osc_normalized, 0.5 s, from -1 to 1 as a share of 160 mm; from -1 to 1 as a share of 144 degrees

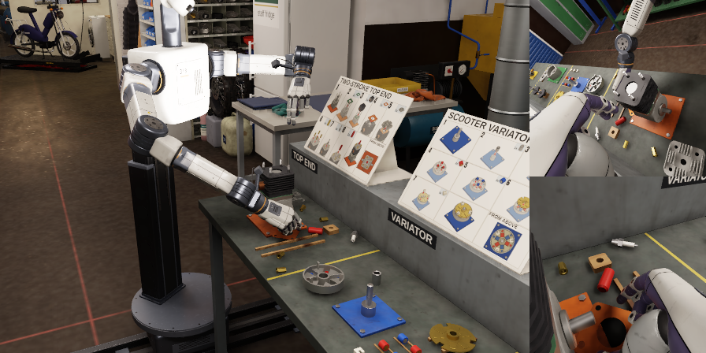R 653 -199 36, -11 55 -83, 98 20 0, 43, tips 15 7 124, 15 86 126, 6 44 74, -10 40 66, -22 39 60. L 539 57 323, 0 0 -100, -32 95 0, 96, tips 15 12 123, 23 -106 124, 6 -106 125, -10 -40 66, -22 -39 60. Base. Camera 1370 -1501 787, -49 79 -36, 85 52 -1

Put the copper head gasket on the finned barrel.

[0.000, -0.002, -0.079, 0.000, 0.000, 0.000, 0.15, -0.006, 0.023, 0.000, 0.000, -0.011, -0.001, 0.000, 0.000, 0.000, 0.000, 0.000, 0.000, 0.000, 0.000, 0.000, 0.000, 0.000, 0.000, 0.000, 0.000, 0.000, -1.00, 0.000, 0.000, 0.000, 0.000, 0.000, 0.000, 0.000, 0.000, 0.000, 0.000, 0.000, 0.000, 0.000, 0.000, 0.000, 0.000, 0.000, 0.000]
